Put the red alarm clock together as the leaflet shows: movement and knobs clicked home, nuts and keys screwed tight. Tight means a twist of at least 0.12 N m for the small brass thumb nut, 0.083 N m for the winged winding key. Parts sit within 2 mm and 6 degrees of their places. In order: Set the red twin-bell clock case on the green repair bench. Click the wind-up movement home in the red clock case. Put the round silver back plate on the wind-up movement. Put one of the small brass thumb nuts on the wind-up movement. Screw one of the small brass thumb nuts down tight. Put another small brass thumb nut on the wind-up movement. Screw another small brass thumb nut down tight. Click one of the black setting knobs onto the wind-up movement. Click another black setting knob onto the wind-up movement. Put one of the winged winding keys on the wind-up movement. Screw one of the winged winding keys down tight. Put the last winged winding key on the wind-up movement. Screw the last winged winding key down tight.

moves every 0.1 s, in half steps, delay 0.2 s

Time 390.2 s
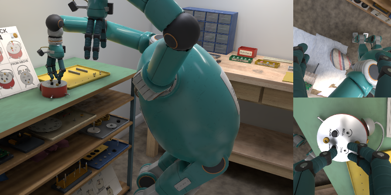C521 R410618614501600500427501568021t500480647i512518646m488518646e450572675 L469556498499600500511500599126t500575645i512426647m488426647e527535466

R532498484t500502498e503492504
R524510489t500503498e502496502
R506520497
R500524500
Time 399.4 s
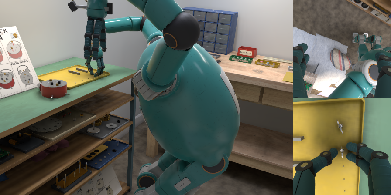C521 R442633681500600501584500446015t500483645i512516646m488515646e506571720 L469556498499600500511500599126t500575645i512426647m488426647e527535466

Rt500504500i500496500m500496500
Rt500504500i500496500m500496500
Rt500504500i500496500
Rt500504500i500496500m500496500
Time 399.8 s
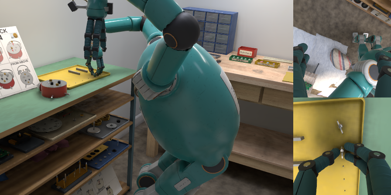C521 R442633681500600501584500446004t500489645i512510646m488510646e506571720 L469556498499600500511500599126t500575645i512426647m488426647e527535466

Rt500504500i500496500m500496500
Rt500500501i500495500m500496500
Rt500502499i500499499m500499499
Rt500505497i500497498m500497498
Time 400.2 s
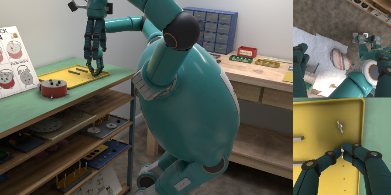C521 R443633681500600501584500446000t500491646i512507647m488507647e506571720 L470556498499600500511500599126t500575645i512426647m488426647e527535466

Rt500509495i500496497m500496497
Ri500494498m500495498
R500488500500498502500i500494498m500494498
R500468498500496502500t500507497
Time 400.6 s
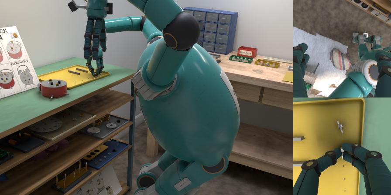C521 R442633681500600501584500446000t500493645i512508646m488508646e506571720 L469556498499600500511500599126t500575645i512426647m488426647e527535466

R500442498500490500500
R499422496500480498500
R489418474500470498500
R473436444500462500500e432512483
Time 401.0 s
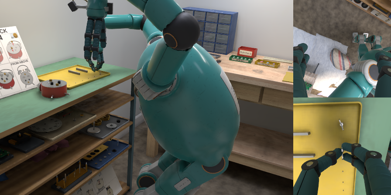C521 R442621680499600500588501453000t500492645i512507646m488507646e506569720 L470556498499600500511500599126t500575645i512426647m488426647e527535466

R458460420500456500500e405520471
R450482407500452498500e391522457
R448498402500450498500e392522448
R448500400502448500500e403508441
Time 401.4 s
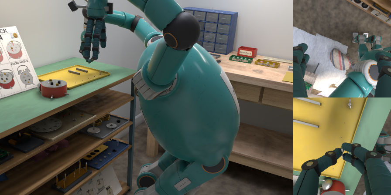C521 R434612665500600500599500483000t500492645i512507646m488507646e487572714 L469556498499600500511500599126t500575645i512426647m488426647e527535466

R448500400500446502500e412498434
R446500400500446502500e424484432
R448502402500448500500e427490426
R448498402500450500500e430496418
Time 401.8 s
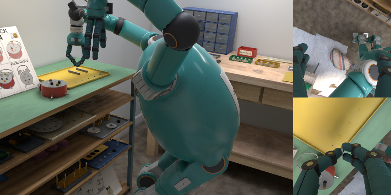C521 R421612641500600501596500528000t500492645i512507646m488507646e467572700 L469556498499600500511500599126t500575645i512426647m488426647e527535466

R448500400500452500500
R448500400500456502500
R453502409500462502500
R458502420500468500500
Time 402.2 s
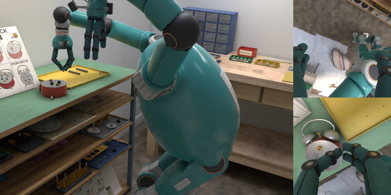C521 R412612622500600501583499556000t500492645i512507646m488507646e453572681 L469556498499600500511500599126t500575645i512426647m488426647e527535466

R469506442500478500500
R481510463500486502500
R490510481498492502500
R495506493
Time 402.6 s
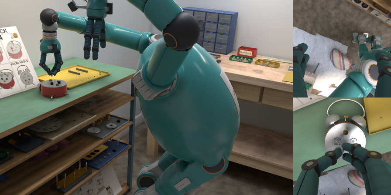C521 R405613609500600501571499570000t500492645i512507646m488507646e447573667 L469556498499600500511500599126t500575645i512426647m488426647e527535466

hold
hold
hold
R491508507
R484514512500498500500
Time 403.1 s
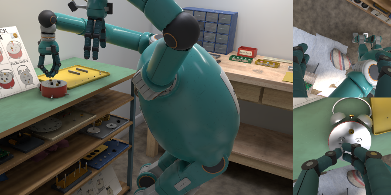C521 R404614608500600500570500571000t500492645i512507646m488507646e447574666 L469556498499600500511500599126t500575645i512426647m488426647e527535466

R489518511
R496516503
R500514500e503500506
R500510500
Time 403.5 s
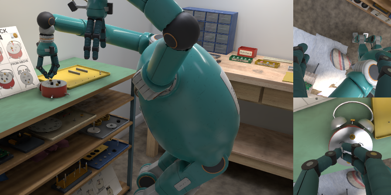C521 R402617610500600500570500572000t500492645i512507646m488507646e446575667 L469556498499600500511500599126t500575645i512426647m488426647e527535466

R500508500
R500508500
R500506500
R500504500
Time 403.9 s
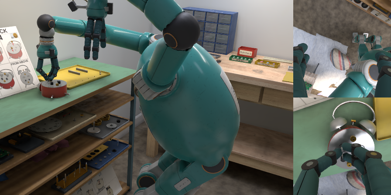C521 R402619610500600500570500572000t500492645i512507646m488507646e447575667 L469556498499600500511500599126t500575645i512426647m488426647e527535466

R500504500
hold
hold
R500500500500546500500
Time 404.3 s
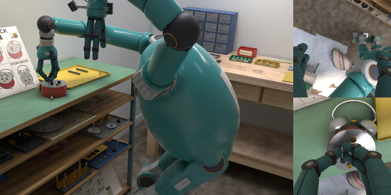C521 R402620610500600500570500572000t500492645i512507646m488507646e447576667 L469556498499600500511500599126t500575645i512426647m488426647e527535466

R500500500500592500500
R500500500498610500500
R500500500498612500500e500494500
R500500500500612500500
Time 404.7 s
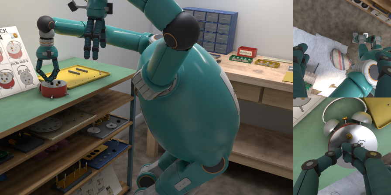C521 R402620610500600500599500516000t500492645i512507646m488507646e447576667 L469556498499600500511500599126t500575645i512426647m488426647e527535466

R500500498500612500500
R500500498500614500500
R500500498500614500500e500490498
R500500500500612500500
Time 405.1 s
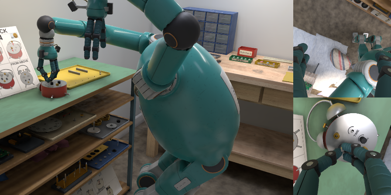C521 R402620609500600500578500437000t500492645i512506646m488508646e447576667 L469556498499600500511500599126t500575645i512426647m488426647e527535466

R500500500500612502500
R500500500500612502500
R498500500498614500500e500494500
R498500500498614500500
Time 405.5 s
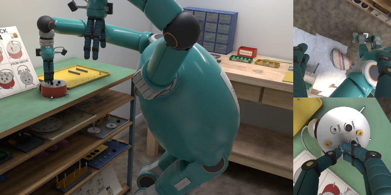C521 R402620609500600500516501401000t500492645i512506646m488508646e447575667 L469556498499600500511500599126t500575645i512426647m488426647e527534466

R500500500500614500500
R500500500500612500500
R500500500500612500500e502490500
R500500500500612500500
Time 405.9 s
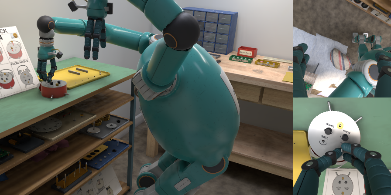C521 R402620609500600500437500422000t500492645i512506646m488508646e447574667 L469556498499600500511500599126t500575645i512426647m488426647e527535466

R500500500500612502500
R500500500498612502500
R500500500498612500500m500493497e500492500
R500500500498614500500
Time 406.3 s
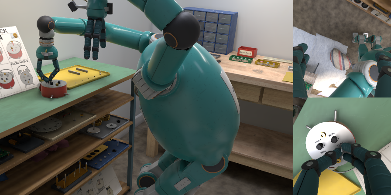C521 R402620610499600500400499494000t500492645i512506646m488508646e447573668 L469556498499600500511500599126t500575645i512426647m488426647e527534465

R500500500500614500500
R500500500500612500500
R500500500500612500500e500492500
R500500500500612500500
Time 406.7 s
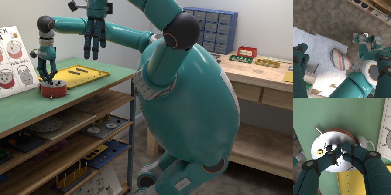C521 R402620610500600500429500570000t500492645i512506646m488508646e447572668 L469556498499600500511500599126t500575645i512426647m488426647e527535466

R500500500500614502500
R500500500500612502500e504492503
R500500500498604500500
R500498500498566500500
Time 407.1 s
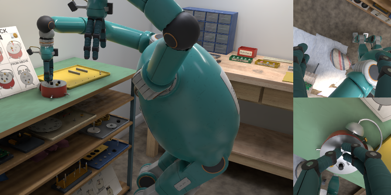C521 R402620610500600500514500599000t500492645i512506646m488508646e448570668 L470556498499600500511500599126t500575645i512426647m488426647e527535466

R500500500500524500500
hold
hold
R500500500500500500500t500505498i500496498m500495497
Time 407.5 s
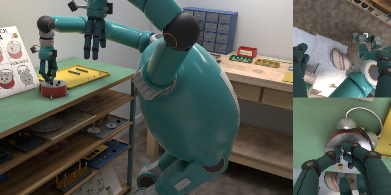C521 R402620610500600500534500594000t500491645i512508646m488509646e448570668 L469556498499600500511500599126t500575645i512426647m488426647e527535466

Rt500502499i500499499m500498499
Rt500499500i500501500m500501500
Rt500498500i500502500m500502500
Rt500497500i500503500m500503500
Rt500496500i500504500m500504500
Rt500495500i500505500m500504500
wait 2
